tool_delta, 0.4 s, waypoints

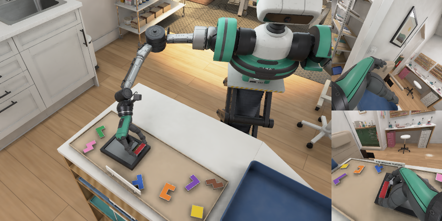R -106 795 570, 57 73 -37, -54 0 -84, 37, tips 15 10 125, 15 81 126, 6 44 67, -10 41 59, -22 40 54. L 512 407 483, -78 27 -57, -55 14 82, 96, tips 15 12 123, 21 -106 124, 4 -106 125, -13 -107 122, -28 -104 102. Base. Camera 836, 0 71 70, 100 0 0

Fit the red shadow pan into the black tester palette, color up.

R499500501500500500485t500501500i500498500m500500500r500500500l500500500 L500500500 B500500500
